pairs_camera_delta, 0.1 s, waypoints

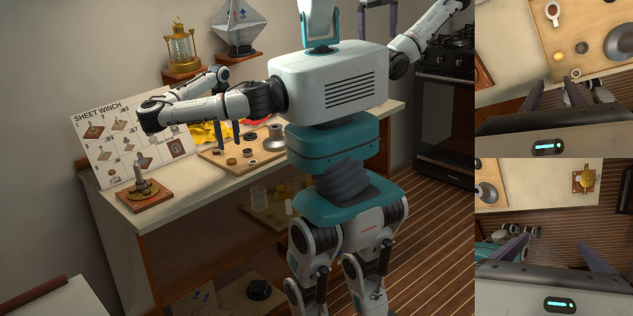R 526 -452 1749, 13 89 44, 91 -29 31, 128. L -29 -52 1676, 13 89 43, 87 -31 38, 53. Base. Camera 1648, -13 -89 -44

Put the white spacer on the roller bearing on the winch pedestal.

R: position x=+0 y=+0 z=+0 rotation rx=+0.0 ry=+0.0 rz=+0.0 | L: position x=+60 y=+9 z=+27 rotation rx=-0.9 ry=-6.8 rz=-3.5 | base forward=+0 left=+0 turn_left=+0.0
